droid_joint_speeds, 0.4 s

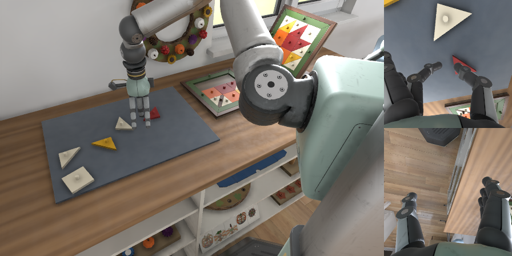R joints 144 31 -115 119 -72 42 113, 424 -138 247, -1 -1 -100, 47 88 -1, 126, tips 0 -75 145, 23 74 147, 0 74 147, -23 74 147. L joints 122 20 100 110 60 21 -21, 265 632 73, 1 -1 -100, 93 36 1, 23, tips 0 21 145, 23 -103 129, 0 -20 146, -23 -99 133. Torso joints 675. Base. Camera -406 294 646, 73 16 -67, 24 -97 3

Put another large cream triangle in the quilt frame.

[0.00, 0.00, 0.00, 0.00, 0.00, 0.00, 0.00, 0.00, 0.000, 0.000, 0.000, 0.000, 0.000, 0.000, 0.000, 0.000, 0.000, 0.000, 0.000, 0.000, 0.15, 0.63, -0.31, -0.39, 0.04, 0.11, 0.14, 0.82, 0.000, 0.000, 0.000, 0.000, 0.000, 0.000, 0.000, 0.000, 0.000, 0.000, 0.003, 0.003, 0.000, 0.000, 0.000, 0.000]
